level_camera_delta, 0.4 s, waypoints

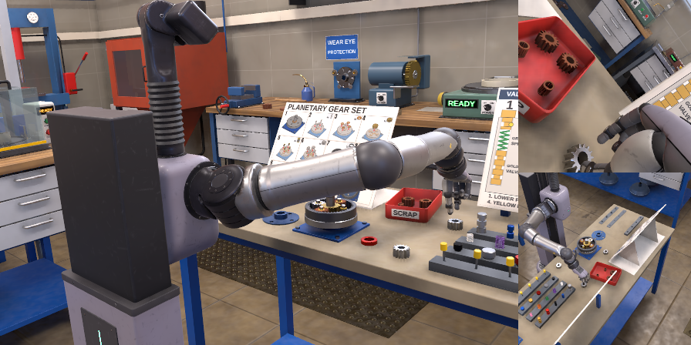R 444 414 1185, 0 100 0, 68 0 74, 15, tips 12 20 104, 12 59 106, 5 37 62, -8 34 55. Base. Camera 1268, -2 24 97, 100 6 0

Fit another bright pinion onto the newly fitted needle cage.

R500522500500489500513t500492500i500507500m500500500r500500499 B500500500
